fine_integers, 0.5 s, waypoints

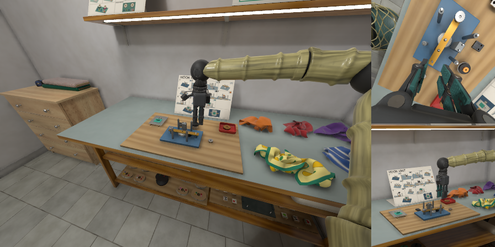R 673 -140 144, 0 1 -100, 99 -16 0, 32. Base. Head -7 32. Camera 139 -12 465, 84 -10 -54, -12 -99 0
67322,-14017,14367,-23924,-20260,-20,3209,0,0,0,-1229,5660

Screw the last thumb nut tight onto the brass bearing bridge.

65145,-19651,11000,-11470,-29179,-72,3211,0,1,2,-1227,5660
